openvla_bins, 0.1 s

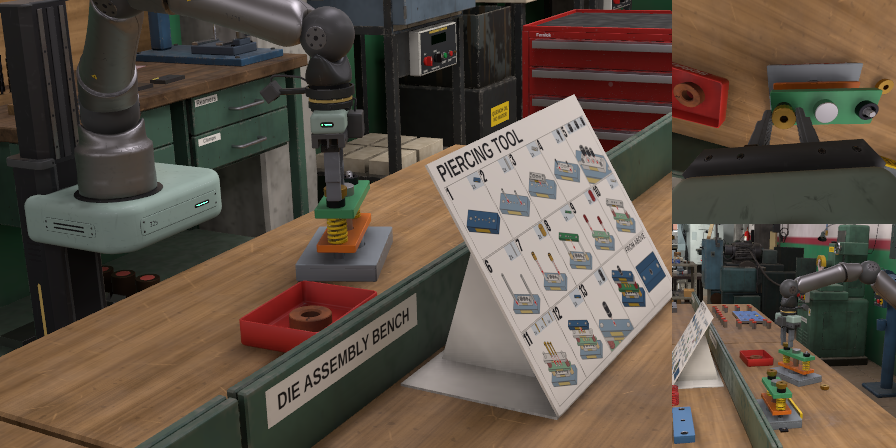R -1 -51 1629, 5 96 29, 11 -29 95, 33. Base. Camera 552, -5 -96 -29

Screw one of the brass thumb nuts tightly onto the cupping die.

128 128 128 128 129 128 116 128 128 128
